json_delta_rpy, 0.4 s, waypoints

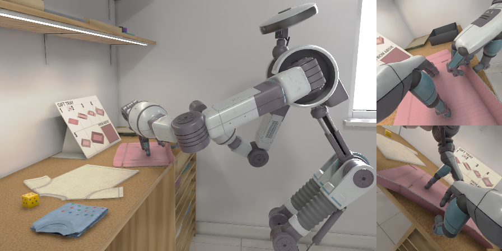R 674 -93 24, 21 6 -98, 93 28 22, 16, tips 25 32 134, 26 83 135, 8 54 93. L 770 -49 25, -20 -11 -97, -35 94 -3, 110, tips 21 7 154, 30 -123 154, 6 -123 154. Base. Camera 310 1510 428, 16 -97 -17, -99 -16 0

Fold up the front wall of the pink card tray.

{"right": {"position": {"x": -3.1, "y": -1.4, "z": -5.1}, "rotation": {"roll": 0.0, "pitch": 0.2, "yaw": 0.0}, "grip": 0.13, "thumb": {"thumb_x": 0.0, "thumb_y": 1.0, "thumb_z": 0.0}, "index": {"index_x": -0.1, "index_y": -0.6, "index_z": 0.1}, "middle": {"middle_x": 0.0, "middle_y": 0.2, "middle_z": 0.5}}, "left": {"position": {"x": -0.4, "y": 2.9, "z": -10.6}, "rotation": {"roll": 2.1, "pitch": 1.4, "yaw": 0.3}, "grip": 0.89, "thumb": {"thumb_x": 0.1, "thumb_y": -0.1, "thumb_z": 0.0}, "index": {"index_x": -0.1, "index_y": -0.1, "index_z": 0.0}, "middle": {"middle_x": -2.5, "middle_y": 7.5, "middle_z": 1.8}}}
